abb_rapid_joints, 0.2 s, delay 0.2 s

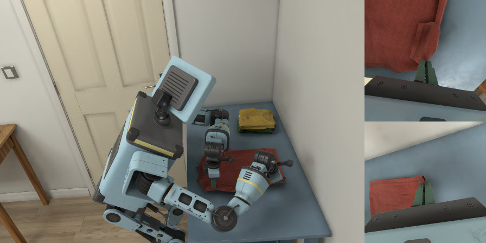R joints 96 26 -54 91 53 -84 47, 657 -118 54, 45 23 -86, 11 -97 -21, 2. L joints 114 -5 -82 101 86 -97 106, 341 -118 54, -5 -4 -100, -1 -100 4, 4. Torso joints 319. Base. Camera 315 -1152 1157, -7 82 -57, 99 0 -11
T_ROB_R: MoveAbsJ [96.2,26.1,-53.5,90.6,52.6,-84.2,46.8], vmax, fine, tool0;
T_ROB_R: g_MoveTo 2.5;
T_ROB_L: MoveAbsJ [114.5,-5.5,-81.7,101.5,85.5,-97.5,105.6], vmax, fine, tool0;
T_ROB_L: g_MoveTo 4.0;
Set_torso [319.4];
Set_base [0.0,0.0,0.0];

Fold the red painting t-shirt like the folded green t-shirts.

T_ROB_R: MoveAbsJ [102.2,17.8,-59.1,85.7,46.4,-93.6,52.8], vmax, fine, tool0;
T_ROB_R: g_MoveTo 0.0;
T_ROB_L: MoveAbsJ [113.1,3.3,-77.7,112.1,84.5,-94.7,106.5], vmax, fine, tool0;
T_ROB_L: g_MoveTo 6.1;
